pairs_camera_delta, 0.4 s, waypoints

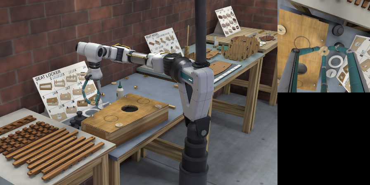R -244 52 1987, -6 91 41, -63 -35 69, 34, tips 0 -23 199, 21 12 200, -20 12 200. Base. Camera 971, 1 -93 -37

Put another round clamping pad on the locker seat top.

position x=+0 y=+21 z=-4 rotation rx=-0.6 ry=+0.0 rz=-0.1 grip=-15 thumb thumb_x=+0 thumb_y=+4 thumb_z=-1 index index_x=-9 index_y=-4 index_z=-2 middle middle_x=+8 middle_y=-3 middle_z=-2 | base forward=+0 left=+0 turn_left=+0.0
